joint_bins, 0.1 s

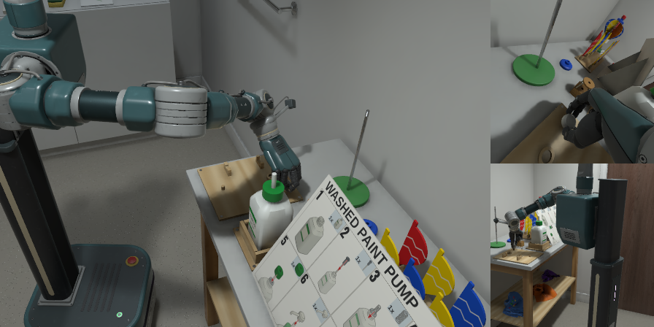R joints 95 13 -119 78 66 -81 126, 640 -49 39, 5 3 -100, 61 -79 1, 25, tips 15 26 124, 24 65 126, 6 66 125, -10 40 65, -21 39 59. Torso joints 615. Base. Camera 499 -914 816, 3 77 -64, 100 -1 4

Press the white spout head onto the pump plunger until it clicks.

128 128 128 128 128 128 128 22 129 131 126 128 127 127 127 127 127 128 128 128 128 128 128 128 128 128 128
